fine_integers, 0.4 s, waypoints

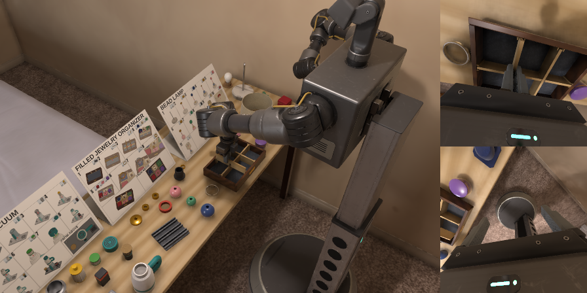R 280 -268 181, 0 0 -100, -58 -81 0, 110. L 476 63 70, 0 0 -100, 8 -100 0, 5. Base. Camera -267 1065 1410, 43 -56 -71, -78 -62 1
27974,-26777,18141,-29876,9627,-3,11000,47565,6250,7044,31383,1211,-19,470,0,0,0

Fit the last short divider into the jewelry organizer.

27970,-26740,18155,-29878,9629,-4,11000,47536,6192,6052,31377,1206,-3,0,0,1,0
